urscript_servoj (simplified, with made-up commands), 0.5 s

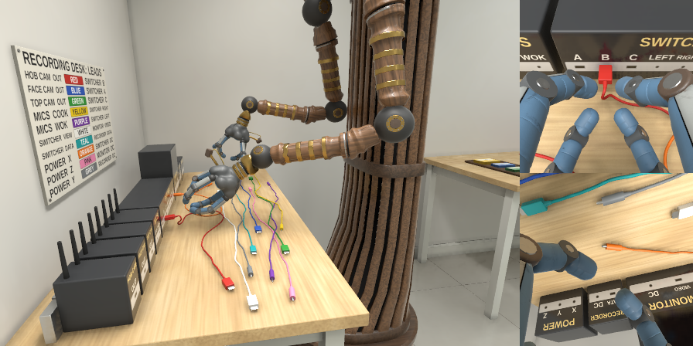R joints -12 -20 21 121 11 -76 -37, 498 -332 130, 43 1 -90, 78 50 37, 34, tips 0 -27 163, 144 0 159, 0 27 163, -144 0 159. L joints -54 -17 28 96 -38 -32 -170, 645 160 89, 86 0 -50, 36 -71 61, 33, tips 0 27 179, 26 0 178, 0 -26 178, -26 0 179. Torso joints 599. Base. Camera 557 1164 436, -14 -96 -25, -99 15 -3
right: servoj([-0.2109, -0.3553, 0.3732, 2.1055, 0.1863, -1.3335, -0.6402])
right: rq_move(211)
right: set_thumb([0.000, -0.027, 0.163])
right: set_index([0.144, 0.000, 0.159])
right: set_middle([0.000, 0.027, 0.163])
right: set_ring([-0.144, 0.000, 0.159])
left: servoj([-0.9431, -0.3028, 0.4832, 1.6764, -0.6597, -0.5594, -2.9688])
left: rq_move(211)
left: set_thumb([0.000, 0.027, 0.179])
left: set_index([0.026, 0.000, 0.178])
left: set_middle([0.000, -0.026, 0.178])
left: set_ring([-0.026, 0.000, 0.179])
set_torso([0.599])
set_base([0.000, 0.000, 0.0000])

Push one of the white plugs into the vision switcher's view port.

right: servoj([-0.2111, -0.3538, 0.3733, 2.1040, 0.1855, -1.3337, -0.6402])
right: set_index([0.146, 0.000, 0.157])
right: set_middle([0.000, 0.026, 0.162])
right: set_ring([-0.146, 0.000, 0.158])
left: servoj([-1.1853, -0.4532, 0.5667, 1.9066, -0.4852, -0.8341, -2.9697])
left: set_index([0.026, 0.000, 0.179])
left: set_middle([-0.001, -0.026, 0.178])
left: set_ring([-0.027, 0.000, 0.179])
set_base([0.000, 0.000, -0.0002])
